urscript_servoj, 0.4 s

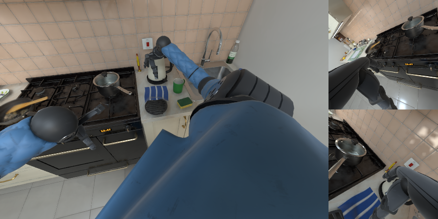R joints 20 53 8 85 40 -73 15, 506 -608 1135, 6 1 -100, 91 -42 5, 96, tips 17 -13 122, 29 106 123, 6 107 125, -18 107 121. L joints 83 2 -91 103 45 -97 99, 424 -85 1160, 0 0 -100, -100 0 0, 96, tips 17 13 122, 29 -106 123, 6 -107 125, -18 -107 121. Torso joints 559. Camera 62 -69 1560, 35 -55 -76, -84 -54 0
servoj([0.3408, 0.9174, 0.1456, 1.4850, 0.7031, -1.2753, 0.2680]) # right
rq_move(0) # right
set_thumb([0.017, -0.013, 0.122]) # right
set_index([0.029, 0.106, 0.123]) # right
set_middle([0.006, 0.107, 0.125]) # right
set_ring([-0.018, 0.107, 0.121]) # right
servoj([1.4414, 0.0327, -1.5922, 1.7954, 0.7901, -1.6930, 1.7222]) # left
rq_move(0) # left
set_thumb([0.017, 0.013, 0.122]) # left
set_index([0.029, -0.106, 0.123]) # left
set_middle([0.006, -0.107, 0.125]) # left
set_ring([-0.018, -0.107, 0.121]) # left
set_torso([0.559])

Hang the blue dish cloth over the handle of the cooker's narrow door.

servoj([0.5709, 0.8620, 0.0245, 1.2787, 0.6144, -1.2804, 0.2244]) # right
servoj([1.4431, 0.0323, -1.5903, 1.7970, 0.7921, -1.6951, 1.7225]) # left
